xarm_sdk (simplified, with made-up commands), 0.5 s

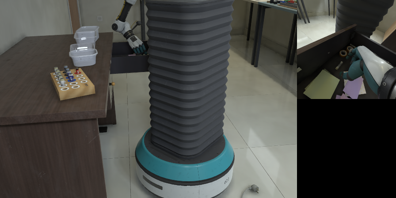R -167 -456 628, -35 19 -92, 38 92 4, 35, tips 15 12 125, 15 81 125, 7 44 74, -10 40 66, -22 39 60. Base. Camera 1106 797 1141, -65 -63 -42, -68 73 -3
arm.set_servo_cartesian([-166.6, -455.9, 627.6, 177.3, -23.3, 158.5])
arm.set_gripper_position(308)
arm.move_thumb(15.1, 12.4, 124.6)
arm.move_index(14.8, 80.7, 125.2)
arm.move_middle(6.5, 43.9, 73.9)
arm.move_ring(-10.0, 39.9, 65.6)
arm.move_little(-21.7, 38.7, 59.9)
base.move(0.0, 0.0, 0.0)

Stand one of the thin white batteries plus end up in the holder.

arm.set_servo_cartesian([-166.8, -459.3, 615.7, 179.9, -20.2, 143.1])
arm.move_thumb(15.2, 12.3, 124.4)
arm.move_index(15.0, 80.7, 125.2)
arm.move_middle(6.5, 43.9, 74.0)
arm.move_little(-21.2, 39.1, 59.7)
base.move(-0.1, 0.1, 0.0)
